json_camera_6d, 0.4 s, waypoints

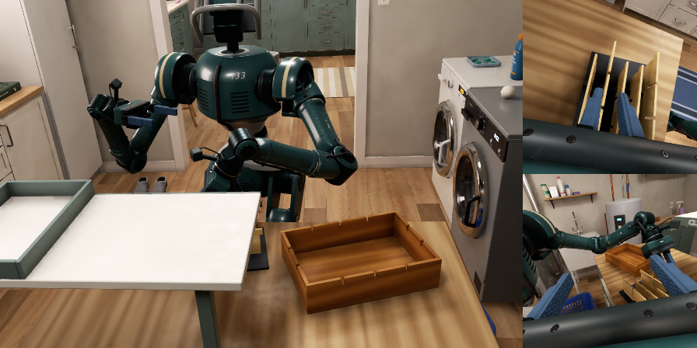R -279 -159 1392, 92 18 -34, -38 36 -85, 110. L -164 86 1232, -59 75 32, -7 -44 90, 22. Base. Camera 1632, -7 -89 -44
{"right": {"position": [-0.279, -0.159, 1.392], "rotation": [0.030, -0.918, -0.396, -0.382, 0.355, -0.853], "gripper": 0.110}, "left": {"position": [-0.164, 0.086, 1.232], "rotation": [-0.807, -0.502, -0.311, -0.073, -0.438, 0.896], "gripper": 0.022}, "base": [0.000, 0.000, 0.000]}

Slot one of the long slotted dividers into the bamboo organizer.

{"right": {"position": [-0.278, -0.159, 1.392], "rotation": [0.030, -0.918, -0.395, -0.382, 0.355, -0.854], "gripper": 0.110}, "left": {"position": [-0.164, 0.164, 1.267], "rotation": [-0.810, -0.475, -0.343, -0.077, -0.495, 0.866], "gripper": 0.022}, "base": [0.000, 0.000, 0.000]}
